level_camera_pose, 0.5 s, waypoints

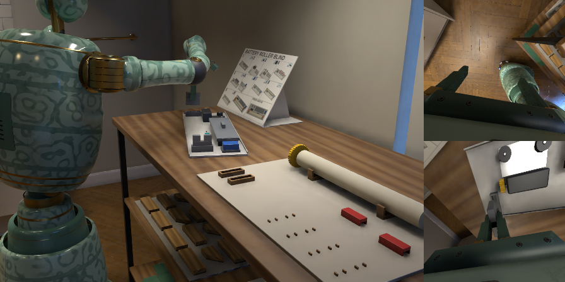R -82 351 1756, -6 99 12, 10 12 -99, 12. L -660 314 1817, 0 100 0, 81 0 -59, 110. Base. Camera 442, 0 30 95, 100 1 0
R480588689494599512510512401012 L335579704500600500581500441110 B500500500

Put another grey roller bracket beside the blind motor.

R480594689494599512510512401000
